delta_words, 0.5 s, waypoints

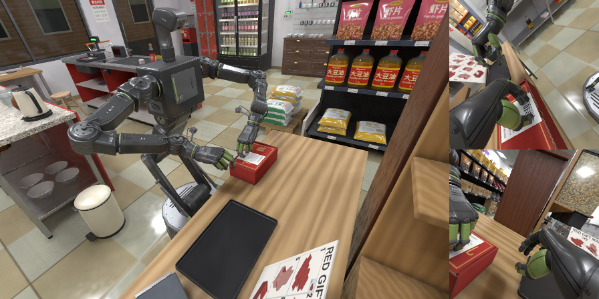R -20 531 667, 55 83 4, 78 -51 -36, 22, tips 15 28 125, 24 65 126, 6 65 125, -10 40 66, -21 39 59. L 56 589 839, 0 100 -1, 59 1 81, 27, tips 16 -26 125, 24 -67 125, 6 -68 125, -10 -40 66, -22 -39 59. Base. Camera 1477, -4 56 83, 100 7 0

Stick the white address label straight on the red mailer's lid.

R left 15 up 7 near 8 open 33t500484500i500517500m500517500r500500500l500500500 L right 27 up 35 away 30 tipaway 0 open 30t498516499i500486500m500486500r500500500l500500499 B499501500
